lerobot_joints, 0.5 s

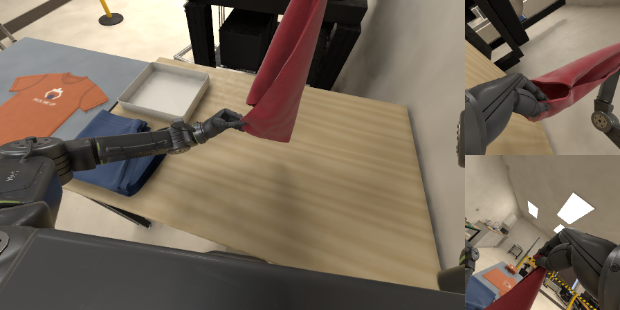R joints 79 31 -33 82 132 -69 -37, 503 -62 556, -6 80 -60, -2 60 80, 0, tips 12 35 104, 19 42 106, 3 40 106, -11 38 102, -23 40 92. L joints 52 47 -88 96 37 38 120, 475 31 202, -28 -93 25, -96 28 -4, 0, tips 12 -35 104, 18 -42 106, 3 -40 106, -11 -38 103, -23 -40 92. Torso joints 746. Base. Head 8 58. Camera 123 10 601, 52 7 -85, 14 -99 0
{"right_j1.pos": 79.1, "right_j2.pos": 31.2, "right_j3.pos": -33.2, "right_j4.pos": 81.8, "right_j5.pos": 132.2, "right_j6.pos": -68.9, "right_j7.pos": -37.0, "right_grip.pos": 0, "right_thumb_x.pos": 12.2, "right_thumb_y.pos": 35.3, "right_thumb_z.pos": 104.4, "right_index_x.pos": 18.6, "right_index_y.pos": 42.3, "right_index_z.pos": 105.6, "right_middle_x.pos": 2.6, "right_middle_y.pos": 40.1, "right_middle_z.pos": 106.4, "right_ring_x.pos": -10.8, "right_ring_y.pos": 38.3, "right_ring_z.pos": 101.7, "right_little_x.pos": -23.4, "right_little_y.pos": 40.2, "right_little_z.pos": 92.0, "left_j1.pos": 52.1, "left_j2.pos": 47.4, "left_j3.pos": -87.6, "left_j4.pos": 96.0, "left_j5.pos": 36.6, "left_j6.pos": 37.9, "left_j7.pos": 119.6, "left_grip.pos": 0, "left_thumb_x.pos": 12.2, "left_thumb_y.pos": -34.8, "left_thumb_z.pos": 104.3, "left_index_x.pos": 18.3, "left_index_y.pos": -42.2, "left_index_z.pos": 105.6, "left_middle_x.pos": 3.4, "left_middle_y.pos": -40.2, "left_middle_z.pos": 106.2, "left_ring_x.pos": -10.6, "left_ring_y.pos": -38.1, "left_ring_z.pos": 102.6, "left_little_x.pos": -23.2, "left_little_y.pos": -39.9, "left_little_z.pos": 91.5, "t1.pos": 745.7, "forward.pos": 0.0, "left.pos": 0.0, "turn_left.pos": 0.0, "pan.pos": 8.1, "tilt.pos": 58.0}

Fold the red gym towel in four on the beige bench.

{"right_j1.pos": 76.2, "right_j2.pos": 36.6, "right_j3.pos": -32.4, "right_j4.pos": 84.2, "right_j5.pos": 128.2, "right_j6.pos": -63.4, "right_j7.pos": -34.3, "right_grip.pos": 0, "right_thumb_x.pos": 17.9, "right_thumb_y.pos": 70.4, "right_thumb_z.pos": 82.4, "right_index_x.pos": 14.9, "right_index_y.pos": 21.1, "right_index_z.pos": 94.3, "right_middle_x.pos": 5.2, "right_middle_y.pos": 27.8, "right_middle_z.pos": 98.3, "right_ring_x.pos": -10.8, "right_ring_y.pos": 38.1, "right_ring_z.pos": 101.7, "right_little_x.pos": -23.3, "right_little_y.pos": 40.2, "right_little_z.pos": 92.0, "left_j1.pos": 50.7, "left_j2.pos": 57.4, "left_j3.pos": -79.8, "left_j4.pos": 107.6, "left_j5.pos": 40.0, "left_j6.pos": 23.0, "left_j7.pos": 107.6, "left_grip.pos": 1, "left_thumb_x.pos": 18.3, "left_thumb_y.pos": -69.0, "left_thumb_z.pos": 82.5, "left_index_x.pos": 15.0, "left_index_y.pos": -21.7, "left_index_z.pos": 94.6, "left_middle_x.pos": 4.6, "left_middle_y.pos": -28.5, "left_middle_z.pos": 99.1, "left_ring_x.pos": -10.6, "left_ring_y.pos": -38.0, "left_ring_z.pos": 102.6, "left_little_x.pos": -23.1, "left_little_y.pos": -40.3, "left_little_z.pos": 91.5, "t1.pos": 745.8, "forward.pos": 0.0, "left.pos": 0.0, "turn_left.pos": 0.0, "pan.pos": 8.2, "tilt.pos": 58.0}
